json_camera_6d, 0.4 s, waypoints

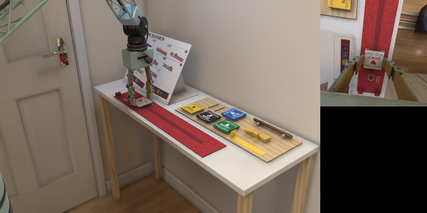R -89 -41 1582, 5 89 45, -82 29 -49, 75. Base. Camera 699, -4 -90 -44
{"arm": {"position": [-0.089, -0.041, 1.582], "rotation": [0.569, 0.343, -0.748, -0.821, 0.288, -0.493], "gripper": 0.075}, "base": [0.000, 0.000, 0.000]}

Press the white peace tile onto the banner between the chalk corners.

{"arm": {"position": [-0.089, -0.032, 1.587], "rotation": [0.565, 0.342, -0.751, -0.823, 0.289, -0.488], "gripper": 0.066}, "base": [0.000, 0.000, 0.000]}
